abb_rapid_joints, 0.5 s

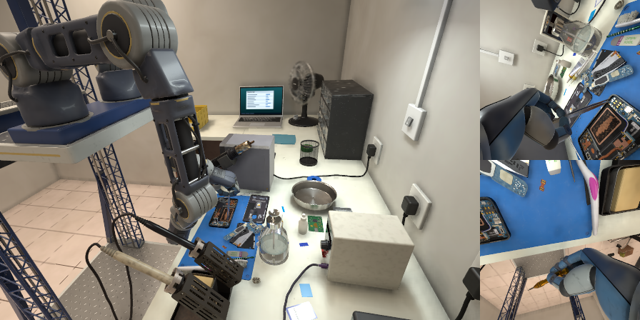R joints 14 80 -3 93 14 44 37, 505 -173 61, -60 71 -36, -11 -51 -85, 0, tips 20 36 102, 20 49 106, 4 40 103, -9 32 50. L joints -39 75 -2 106 63 -47 -25, 632 -40 82, 8 35 -93, -99 -7 -11, 0, tips 14 -30 91, 16 -43 92, 6 -37 60, -8 -34 53. Torso joints 722. Camera 813 -630 516, -21 87 -45, 98 20 -6
T_ROB_R: MoveAbsJ [13.7,80.3,-3.3,93.1,13.6,44.3,36.8], vmax, fine, tool0;
T_ROB_R: g_MoveTo 0.0;
T_ROB_R: Set_thumb [19.7,36.2,101.7];
T_ROB_R: Set_index [20.2,48.7,105.8];
T_ROB_R: Set_middle [4.3,40.1,102.7];
T_ROB_R: Set_ring [-8.5,32.1,49.6];
T_ROB_L: MoveAbsJ [-38.9,74.9,-1.7,106.2,62.9,-46.5,-25.1], vmax, fine, tool0;
T_ROB_L: g_MoveTo 0.0;
T_ROB_L: Set_thumb [14.4,-30.4,90.9];
T_ROB_L: Set_index [15.9,-42.8,92.2];
T_ROB_L: Set_middle [5.8,-36.7,59.6];
T_ROB_L: Set_ring [-8.4,-34.1,53.4];
Set_torso [722.0];

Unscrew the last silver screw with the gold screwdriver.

T_ROB_R: Set_thumb [15.5,40.6,100.1];
T_ROB_R: Set_index [18.5,41.2,103.1];
T_ROB_R: Set_middle [4.5,40.8,103.1];
T_ROB_R: Set_ring [-8.5,32.0,49.6];
T_ROB_L: MoveAbsJ [-39.2,75.1,-1.5,106.0,63.3,-46.7,-25.2], vmax, fine, tool0;
T_ROB_L: Set_thumb [14.5,-31.9,90.4];
T_ROB_L: Set_index [16.0,-40.4,90.8];
T_ROB_L: Set_middle [5.7,-36.8,59.9];
T_ROB_L: Set_ring [-8.4,-34.0,52.9];
